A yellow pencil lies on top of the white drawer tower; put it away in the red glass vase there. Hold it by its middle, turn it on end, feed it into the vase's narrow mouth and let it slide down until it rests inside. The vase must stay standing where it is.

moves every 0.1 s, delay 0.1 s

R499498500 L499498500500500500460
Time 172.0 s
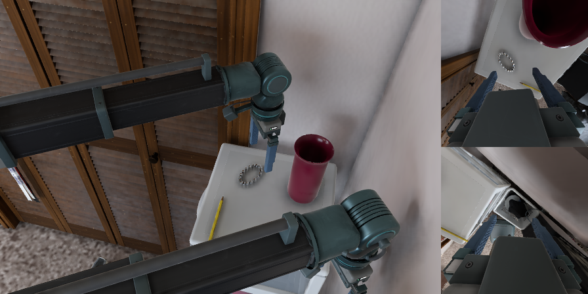C549 R551683321500600499532499405080e527620313 L524683401499600501532501405080e500620394

L495498495500496500460
L489498488500490500460
L479498478500481499460
L470498468500471499500
L464498461499465500500
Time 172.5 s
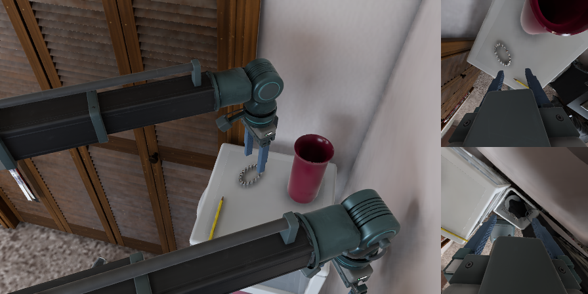C549 R551683321500600499532499405080e527620313 L516683393500600501556500417036e492620386

L463498459499463500500
L464498460500463500500
L465498461500464501500
L471498469499471501500
L480498479499480500500
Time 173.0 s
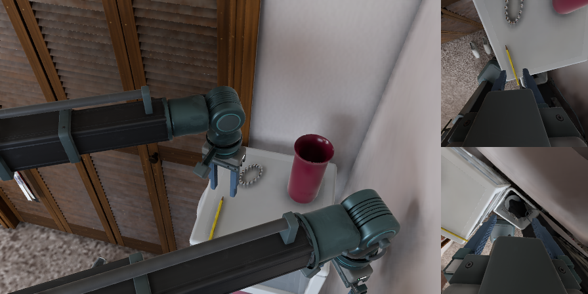C549 R551683321500600499532499405080e527620313 L500683375500600500592500461036e476620371

L489498488500489500500
L495498495500495500500
hold
hold
L499499500
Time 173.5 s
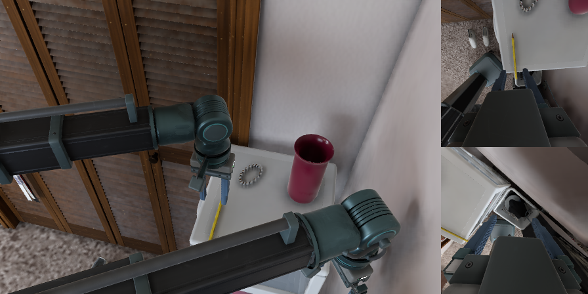C549 R551683321500600499532500405080e527620313 L496683370500600500597500475036e471620366

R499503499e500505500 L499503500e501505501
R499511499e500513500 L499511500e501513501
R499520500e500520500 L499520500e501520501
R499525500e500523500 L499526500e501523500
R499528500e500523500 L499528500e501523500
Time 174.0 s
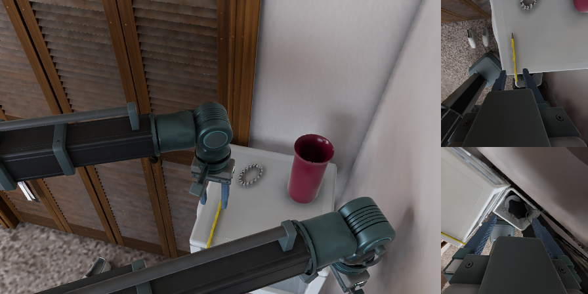C549 R551689321500600499532500405080e527625313 L496689370500600500597500475036e471625366

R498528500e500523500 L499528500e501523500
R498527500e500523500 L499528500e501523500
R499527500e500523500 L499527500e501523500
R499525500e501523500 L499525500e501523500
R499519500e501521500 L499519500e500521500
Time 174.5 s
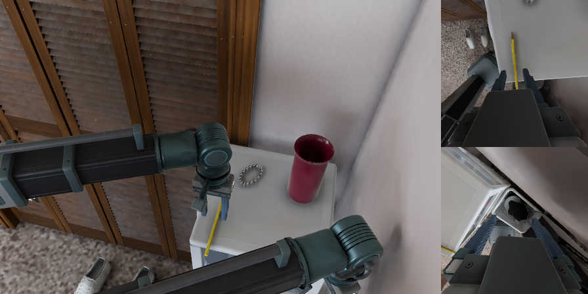C549 R551702321500600499532500405080e527638313 L496702371500600500597500475036e471638366

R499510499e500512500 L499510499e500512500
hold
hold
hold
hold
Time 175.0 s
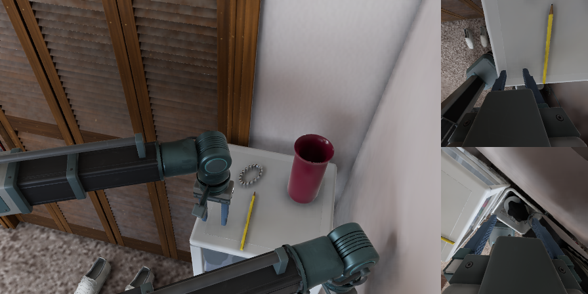C549 R551706321500600499532499405080e527643313 L496706370500600500597500475036e471643366

L508498502
L520498505
L534498508
L542498510
L536498509
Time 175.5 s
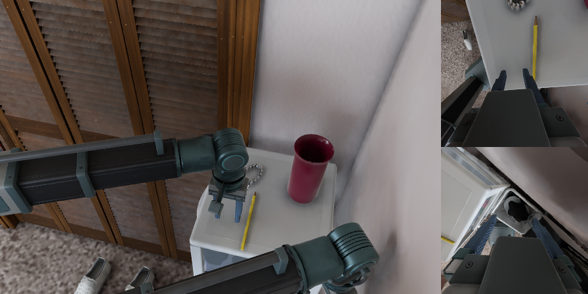C549 R551706321500600499532500405080e527643313 L509706373500600500597500475036e484643369

L524498506
L510498502
hold
hold
hold
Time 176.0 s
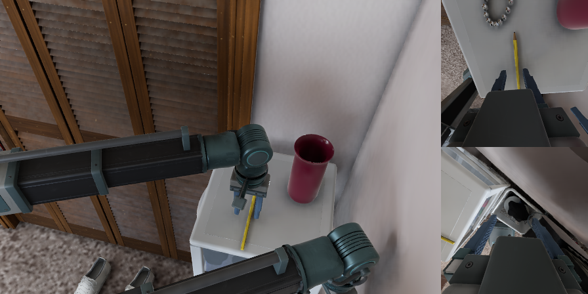C549 R551706321500600499532500405080e527643313 L516706375500600500597500475036e491643371

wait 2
R499500500 L499500500
R499506500e501508501 L499506500e501508501
R499511500e500513501 L499511500e501513501
R499512500e500514500 L499512500e501514501
R499507500e500508500 L499507500e501508500
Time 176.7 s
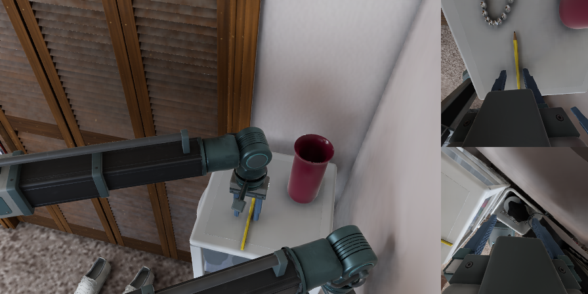C549 R551710321500600499532499405080e527647313 L516710375500600500597500475036e491647371

hold
hold
L502497500
L506498500500501500464
R499498500 L505498500
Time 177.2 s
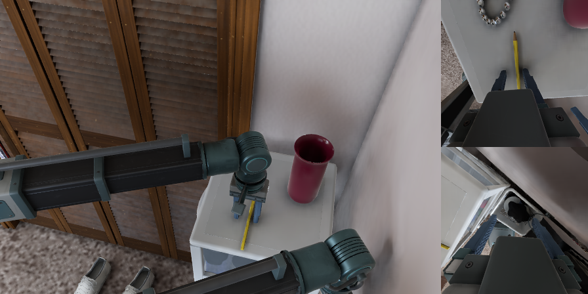C549 R551711321500600499532500405080e527648313 L516711375500600500597500475036e492648371

L501498500500500500500
hold
hold
hold
hold
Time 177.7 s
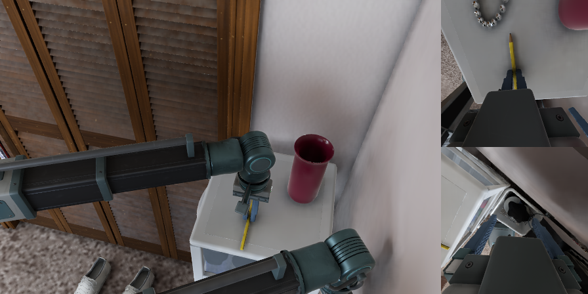C549 R551711321500600499532500405080e527648313 L517711375500600500597500475007e492648371

hold
L499498500500500499500
L499497500499499493500
L499496500499499486500
L499491500501499478500
L500485500505500472500
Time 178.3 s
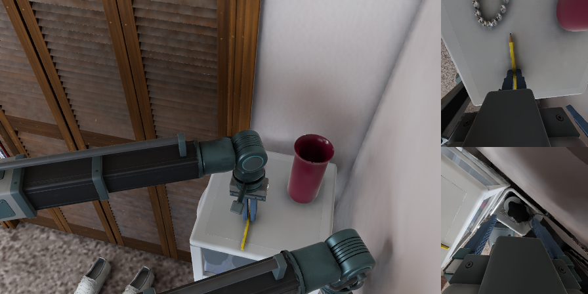C549 R551711321500600499532500405080e527648313 L518711375513599499596487476007e481648371

L500477500511502471500
L499471500517504473500
L500467500522506476500
L500462501525506479500
L501459501526506481500
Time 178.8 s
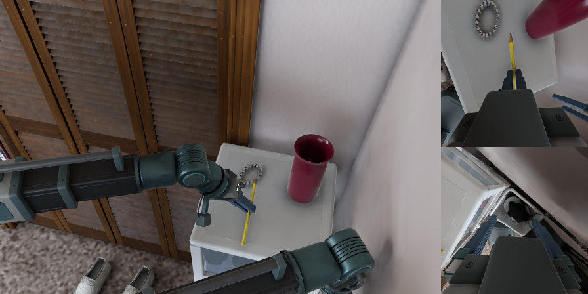C549 R551711321500600499532499405080e527648313 L518700375554582517581454463007e459648361

L503455502527506482500
L506451504528506484500
L509448506529505485500
L513446508529503486500
L516444510529502486500
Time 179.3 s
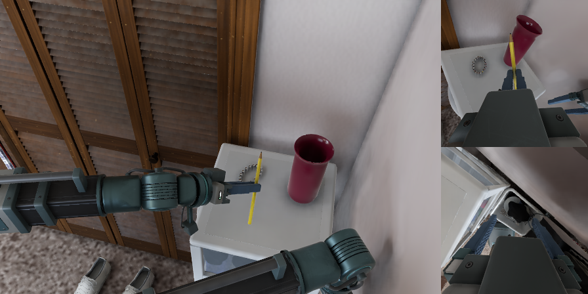C549 R551711321500600499532499405080e527648313 L521675377580542544559460430007e446648348

L520442513530501487500
L523442515530500487500
L527444516529499488500
L529449517526498490500
L530461519520497492500
